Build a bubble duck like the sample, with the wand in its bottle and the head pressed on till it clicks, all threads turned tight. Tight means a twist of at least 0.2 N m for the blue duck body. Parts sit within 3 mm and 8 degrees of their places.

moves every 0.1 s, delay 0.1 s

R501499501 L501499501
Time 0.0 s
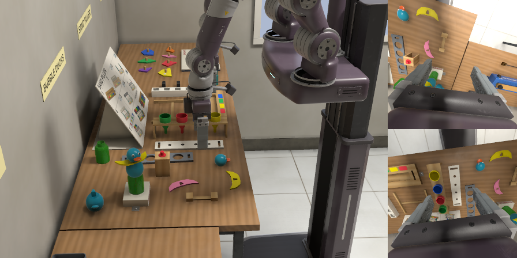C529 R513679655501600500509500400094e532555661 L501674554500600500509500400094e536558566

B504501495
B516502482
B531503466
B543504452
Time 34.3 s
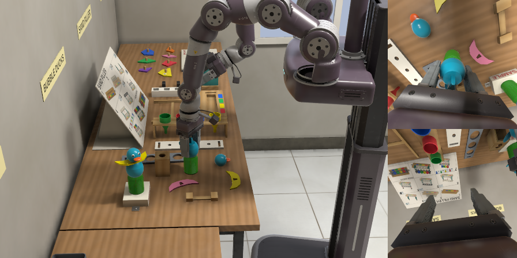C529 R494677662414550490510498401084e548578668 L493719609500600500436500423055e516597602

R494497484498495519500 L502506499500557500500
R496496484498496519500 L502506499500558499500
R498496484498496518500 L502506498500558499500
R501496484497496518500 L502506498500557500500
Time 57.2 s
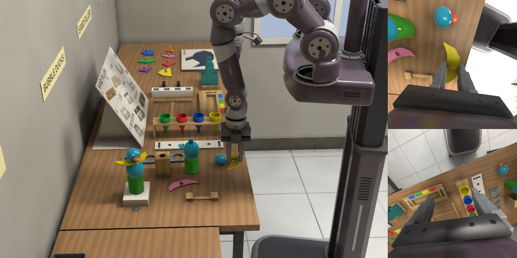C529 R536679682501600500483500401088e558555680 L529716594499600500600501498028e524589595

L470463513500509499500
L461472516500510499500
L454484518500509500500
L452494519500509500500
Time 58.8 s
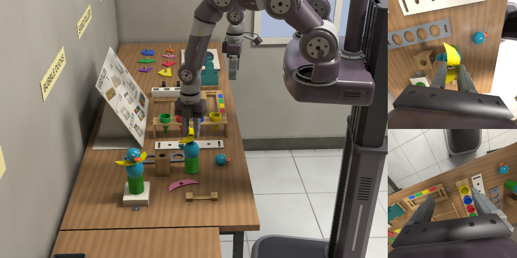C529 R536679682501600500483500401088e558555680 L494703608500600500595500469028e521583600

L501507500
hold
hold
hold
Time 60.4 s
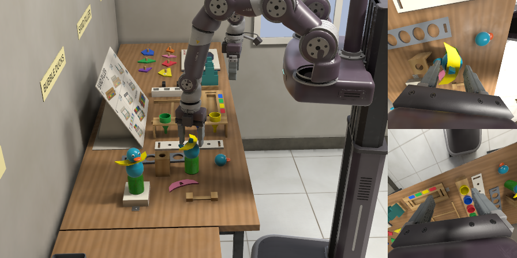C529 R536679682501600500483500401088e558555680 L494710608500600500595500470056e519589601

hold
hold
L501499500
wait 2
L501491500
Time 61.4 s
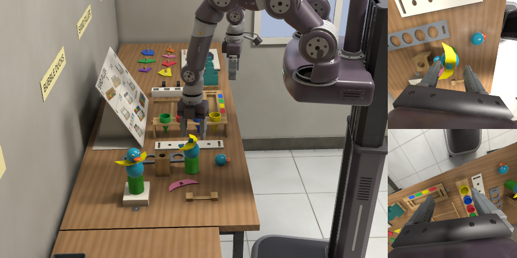C529 R536679682501600500483500401088e558555680 L497702610500600500594500467056e522583601

L549501518500530499500
L549520518500541499500
L541534515501546500500
L528545509501546499500
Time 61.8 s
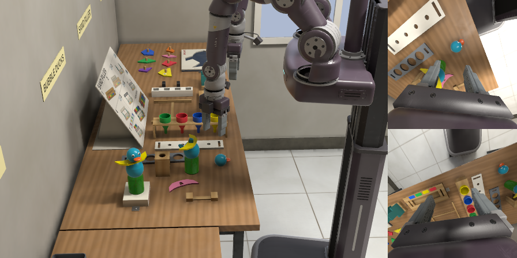C529 R536679682501600500483500401088e558555680 L515705617500600500570500429056e529579609

L517549504501543499500
L508540502501532500500
L505528500501521500500e495527505
R502499499 L503513499500510501500e497514503
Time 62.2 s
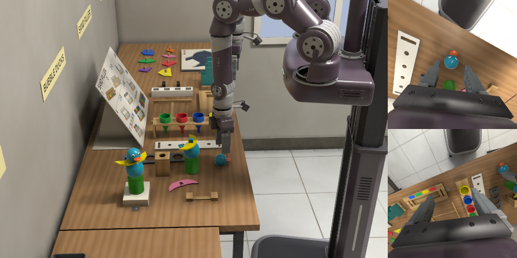C529 R536679682501600500483500401088e558555680 L521723619501600500523500403056e527595615

L502504499500503501500
hold
hold
L496503500
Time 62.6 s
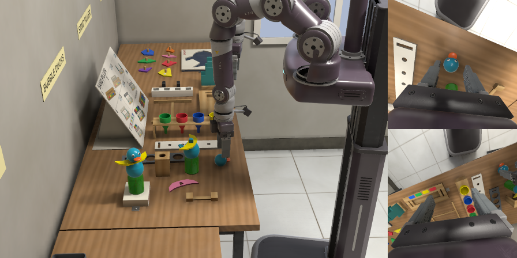C529 R536679682501600500483500401088e558555680 L522726619500600500518500402056e526599616

L492508500
L494518499
L498525499
L501523499
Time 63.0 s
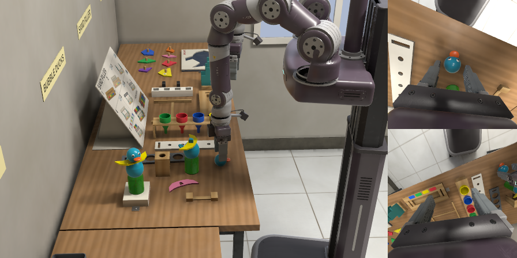C529 R536679682501600500483500401088e558555680 L519731619500600500518500402056e525603616

L501516500
L501508500
hold
hold
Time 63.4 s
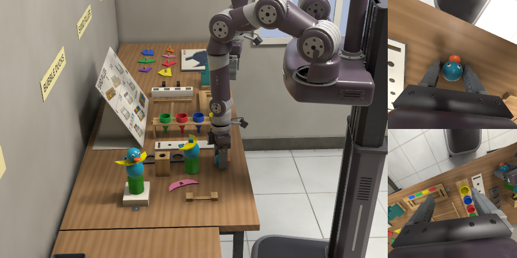C529 R536679682501600500483500401088e558555680 L519737619500600500518500402056e524611616

hold
L500500500500500500460
L500500500500500500460
L501499499500500500460
L501499499500500500490
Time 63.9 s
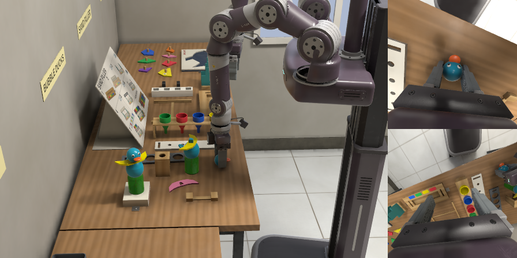C529 R536679682501600500483500401088e558555680 L519737619500600500518500402043e524611616

L501499500500500500490
L501499500500500500490
hold
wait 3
L500493500
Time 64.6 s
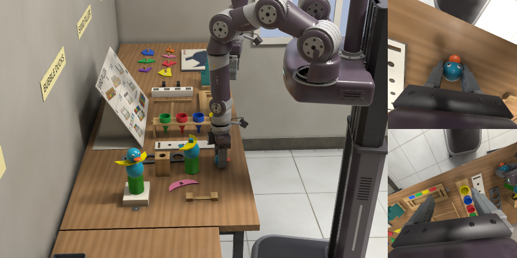C529 R536679682501600500483500401088e558555680 L519737619500600500518500402043e524611616

L500483500
L500469499
L499457498500501500500
L498450498500505500500e512453491
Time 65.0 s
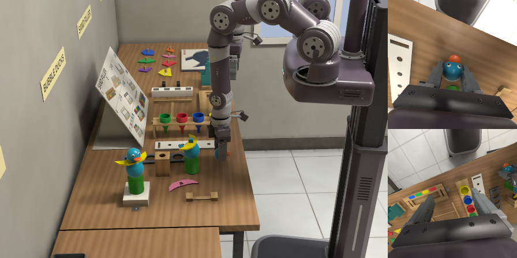C529 R536679682501600500483500401088e558555680 L519726619500600500518500402043e525599615

L495447498500510500500e518452486
L491448496500515499500e518455483
Re500500500 L485451493500518499500e511459482
L474461489500517499500
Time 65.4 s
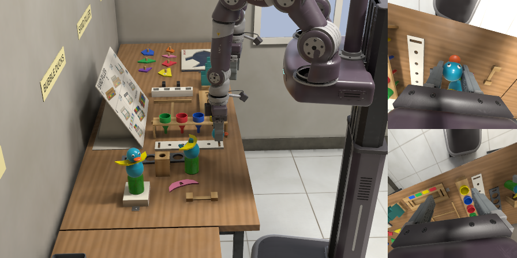C529 R536679682501600500483500401088e558555680 L516707618500600501502501400043e531584611

L464475485499515500500
L457491482499515500500
L457502482500514500500
L468507487500512500500
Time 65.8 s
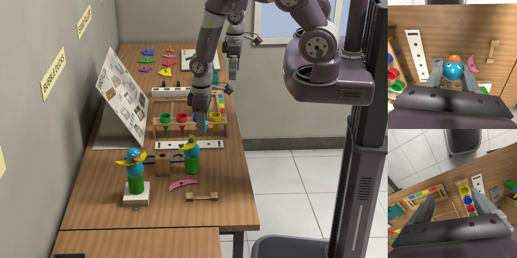C529 R536679682501600500483500401088e558556680 L501698612501600500479500402043e529577603

L482506492500509501500
L493503496
hold
L500500500
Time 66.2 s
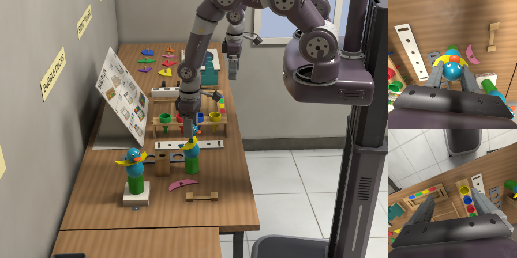C529 R536679682501600500483500401088e558555680 L494701609500600500469500405043e524581599

hold
hold
L501503500
L501507500
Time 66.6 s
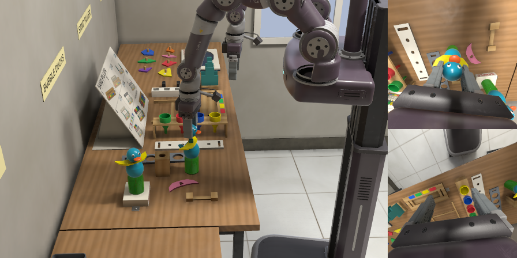C529 R536679682501600500483500401088e558555680 L493701609500600500470500405043e524582599

L501510499
L501510499
L501507500
hold
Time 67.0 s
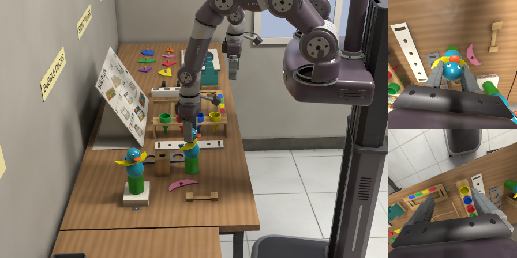C529 R536679682501600500483500401088e558555680 L493704609500600500470500405043e523585600

hold
hold
L501507499
L501513499
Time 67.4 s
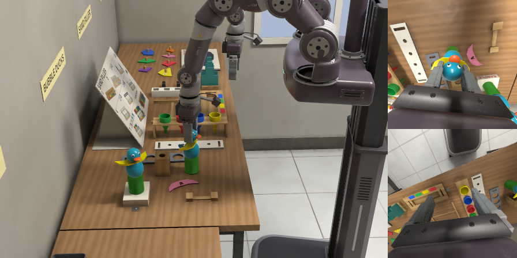C529 R536679682501600500483500401088e558556680 L493705609500600500470500405043e523585600

L501515500
L501516499
L501514499
hold
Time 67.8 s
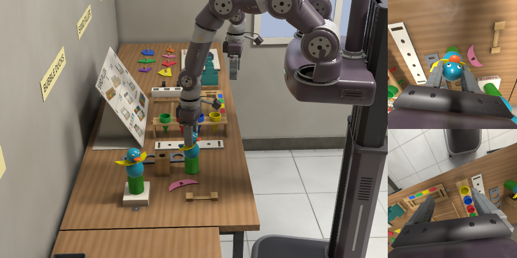C529 R537679682500600500483500401088e558556680 L494708609500600500470500405043e522588600

hold
L501504499
L501497499
L501495499
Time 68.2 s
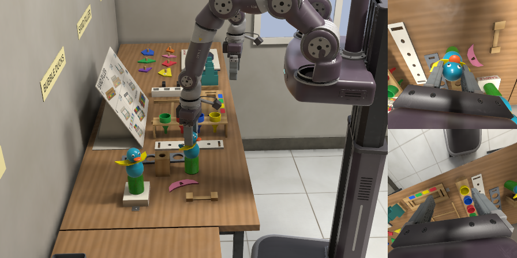C529 R536679682501600500483500401088e558556680 L494708609500600500470500405043e522588600

hold
hold
hold
hold
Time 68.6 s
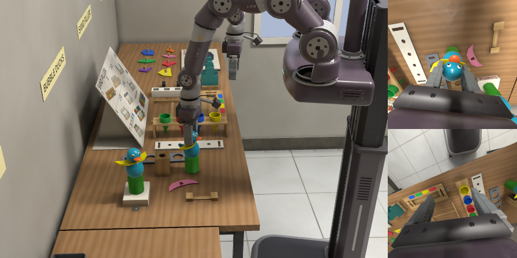C529 R536679682501600500483500401088e558555680 L494707608500600500470500405043e522587600

hold
L500499500
L500499500
hold
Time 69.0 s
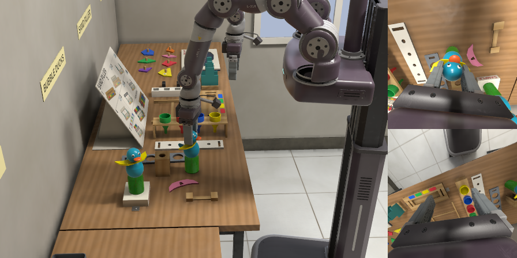C529 R536679682501600500483500401088e558555680 L493707609500600500470500405043e522587600

hold
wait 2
L501501500
L501503500
hold
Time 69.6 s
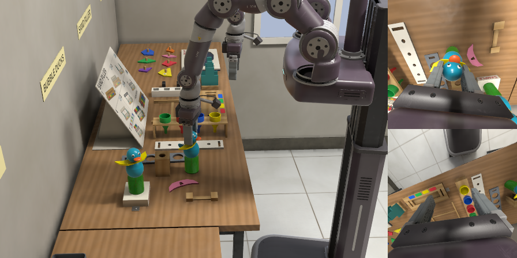C529 R536679682501600500483500401088e558555680 L493707609500600500470500405043e522587600

hold
L501500500
hold
L501500500500500500520
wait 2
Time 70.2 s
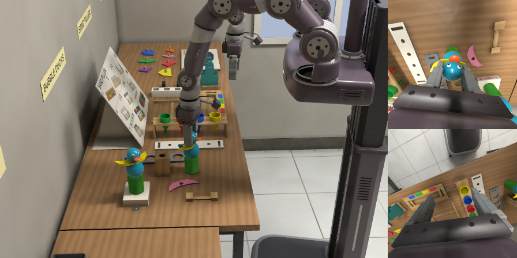C529 R536679682501600500483500401088e558555680 L493708609500600500470500405054e522588600

hold
hold
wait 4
L502499499
hold
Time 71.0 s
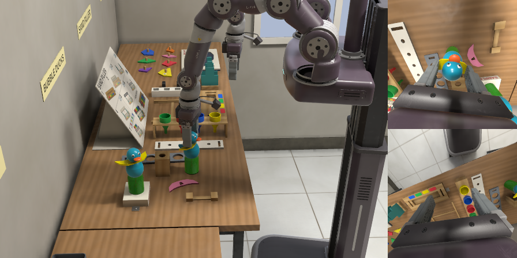C529 R536679682501600500483500401088e558555680 L493708609500600500470500405063e522588600

L501499500
hold
L501498500
L501493500
L501484500
L500470500
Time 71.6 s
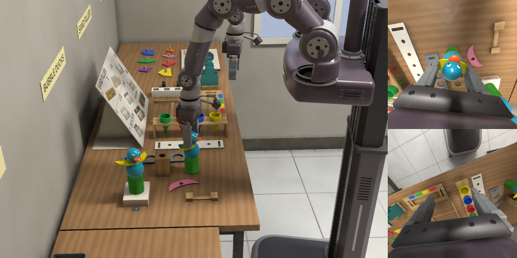C529 R536679682501600500483500401088e558555680 L494707609500600500470500405063e522587600

L501459499
L501453500
L500454500
L500464500
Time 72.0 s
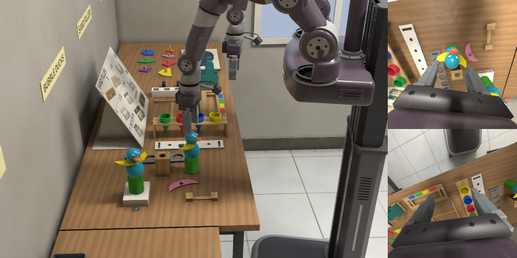C529 R536679682501600500483500401088e558555680 L494692609500600500470500405063e528575598

L500476500
L500488500
hold
hold
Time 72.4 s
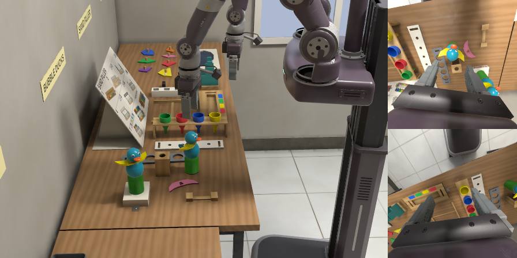C529 R536679682501600500483500401088e558555680 L493681609500600500470500405063e532567597

hold
hold
hold
hold
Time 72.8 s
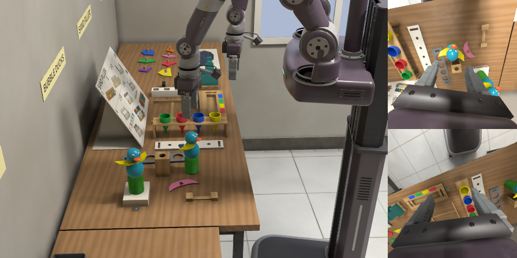C529 R536679682501600500483500401088e558555680 L493681609500600500470500405063e532567597

hold
hold
hold
hold
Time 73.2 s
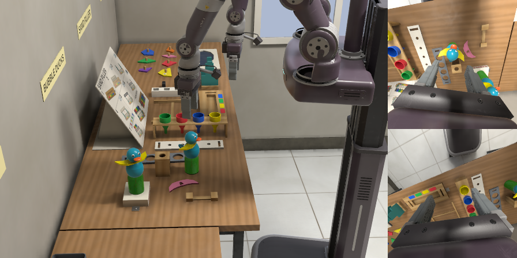C529 R536679682501600500483500401088e558555680 L493681609500600500470500405063e532567597

done
